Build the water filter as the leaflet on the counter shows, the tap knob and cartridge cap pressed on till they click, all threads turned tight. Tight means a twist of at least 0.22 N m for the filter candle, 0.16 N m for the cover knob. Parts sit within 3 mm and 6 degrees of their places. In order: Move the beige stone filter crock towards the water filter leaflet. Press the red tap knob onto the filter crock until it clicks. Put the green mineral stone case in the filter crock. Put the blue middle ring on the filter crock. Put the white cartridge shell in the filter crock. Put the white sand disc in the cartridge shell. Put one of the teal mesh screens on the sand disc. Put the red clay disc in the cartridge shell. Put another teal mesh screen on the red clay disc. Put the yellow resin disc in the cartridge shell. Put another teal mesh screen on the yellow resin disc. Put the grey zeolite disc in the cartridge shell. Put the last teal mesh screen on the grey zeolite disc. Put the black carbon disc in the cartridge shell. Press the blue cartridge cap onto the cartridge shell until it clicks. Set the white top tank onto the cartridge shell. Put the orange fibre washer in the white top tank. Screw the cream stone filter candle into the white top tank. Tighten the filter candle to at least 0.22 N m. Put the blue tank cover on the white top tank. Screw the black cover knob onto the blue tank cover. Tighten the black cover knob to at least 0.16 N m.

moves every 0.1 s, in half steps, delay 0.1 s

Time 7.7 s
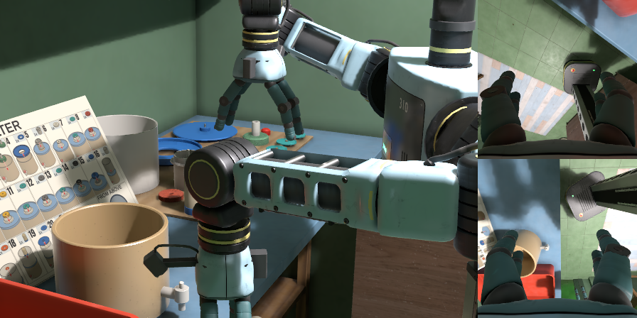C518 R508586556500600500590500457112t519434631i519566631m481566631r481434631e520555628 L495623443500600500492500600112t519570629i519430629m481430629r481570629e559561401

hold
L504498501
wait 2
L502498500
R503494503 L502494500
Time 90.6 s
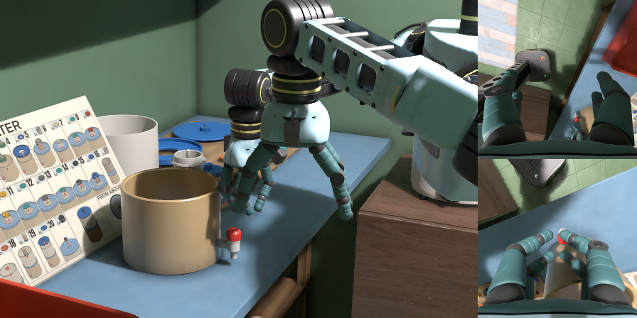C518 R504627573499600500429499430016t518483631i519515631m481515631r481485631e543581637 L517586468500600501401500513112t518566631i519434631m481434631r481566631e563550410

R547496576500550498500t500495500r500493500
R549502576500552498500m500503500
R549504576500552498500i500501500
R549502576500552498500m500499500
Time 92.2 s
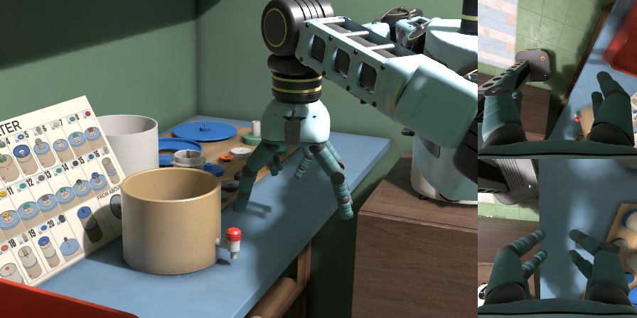C518 R527628623500600499407500536034t518475631i519525631m481525632r481476631e591561661 L517586468500600500401500513112t518566631i519434631m481434631r481566631e563550410

R525502583500552498500
R525502583500552500500
R525500583500550500500
R522500585502550500500
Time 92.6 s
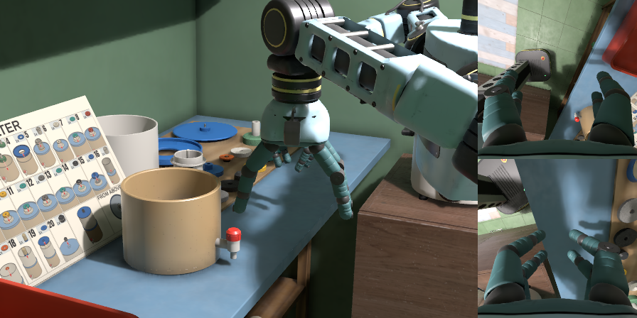C518 R530628637500600499421501561034t518475631i519525631m481525632r481476631e600555661 L517586468500600500401500513112t518566631i519434631m481434631r481566631e563550410

R524502585502550500500
R523502583502552500500
R525502583500552500500
R523502583500552500500
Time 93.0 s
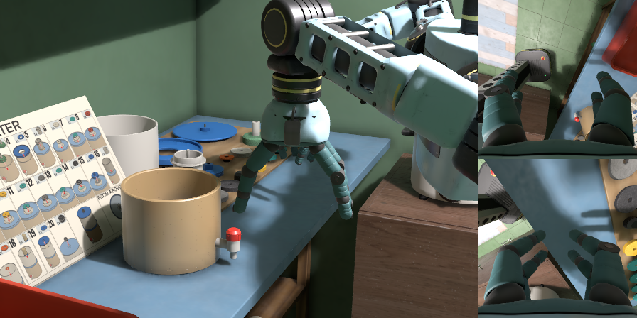C518 R534629650500600499441500581034t518475631i519525631m481525632r481476631e606551659 L517586468500600500401500513112t518566631i519434631m481434631r481566631e563550410

R525502583500552500500
R523502583502550500500e515496495
R525500583502550500500e513500497
R523500583502550500500
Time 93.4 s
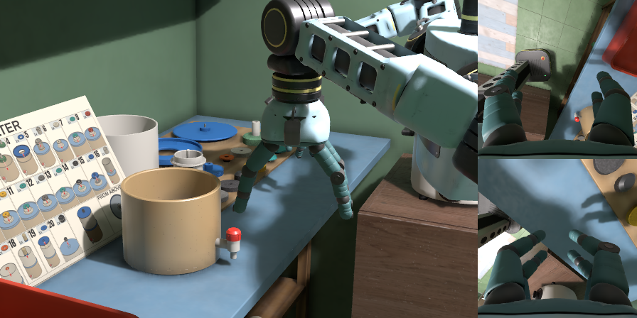C518 R537629664499600499466501594034t518475631i519525631m481525632r481476631e609549658 L517586468500600500401500513112t518566631i519434631m481434631r481566631e563550410

R525500581502552500500
R525502583502552500500
R525502581502552500500
R523502583502552500500
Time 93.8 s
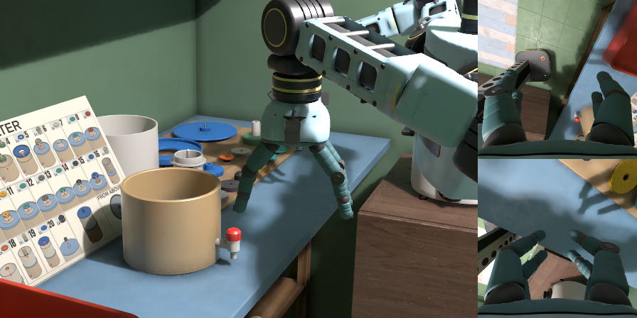C518 R540630678499600499494501600034t518475631i519525631m481525632r481476631e610549658 L517586468500600500401500513112t518566631i519434631m481434631r481566631e563550410

R523502583502550498500
R523502583502550498500
R523502581502550500500
R523500581502552500500
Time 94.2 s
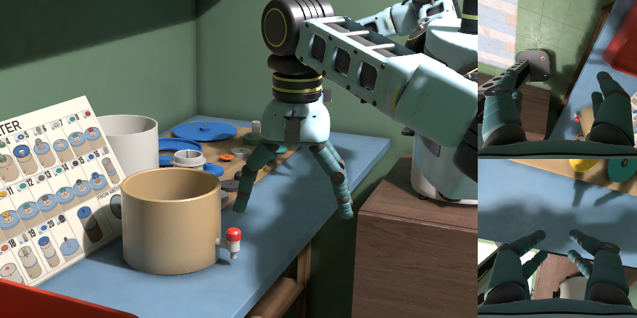C518 R544630691500600499523501597034t518475631i519525631m481525632r481476631e609550658 L517586469500600500401500513112t518566631i519434631m481434631r481566631e563550410

R525500581502552500500
R523500579502550500500
R522500577502548500500
R519500564502540500500
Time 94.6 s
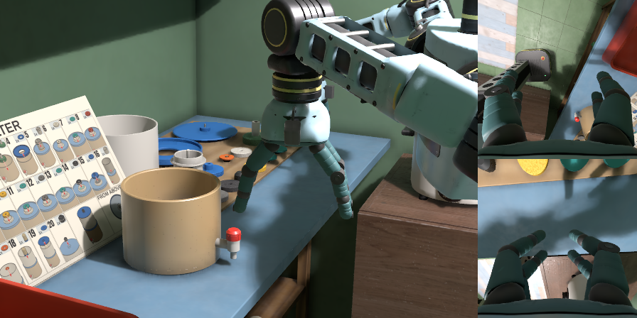C518 R547631704499600499549501587034t518475631i519525631m481525632r481476631e605552659 L517586469500600500401500513112t518566631i519434631m481434631r481566631e563550410

R514500548502530500500
R510500531502520500500
hold
R505498507
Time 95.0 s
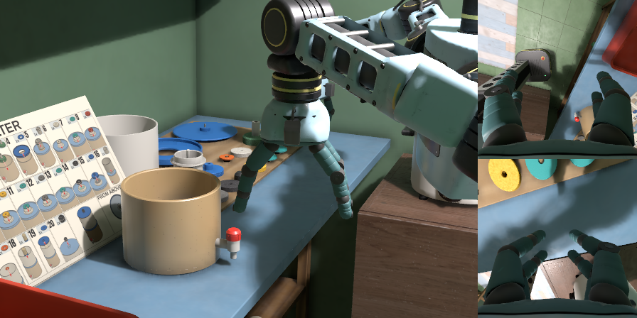C518 R549631712499600500563501578034t518475631i519525631m481525632r481476631e602554660 L517586469500600500401500513112t518566631i519434631m481434631r481566631e563550410

hold
hold
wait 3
R501498496
R501496494
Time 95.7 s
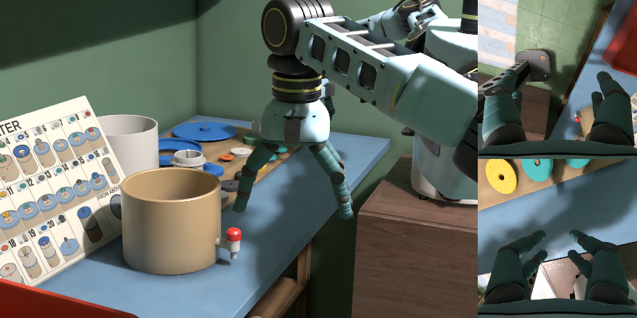C518 R549631713499600500564501577034t518475631i519525631m481525632r481476631e601555660 L517586469500600500401500513112t518566631i519434631m481434631r481566631e563550410

hold
hold
hold
hold
B502498500
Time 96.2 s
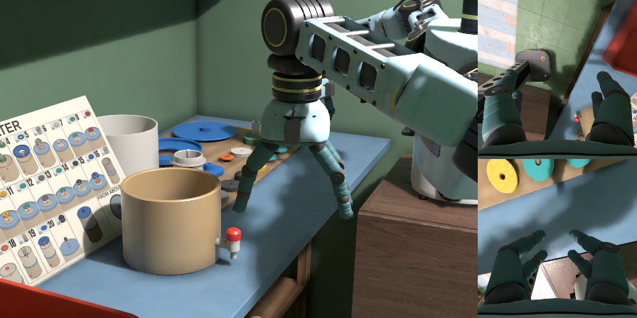C518 R549631713499600500564501577034t518475631i519525631m481525632r481476631e602554660 L517586469500600500401500513112t518566631i519434631m481434631r481566631e563550410

B507490500
B515480500
B522469500
B529461500
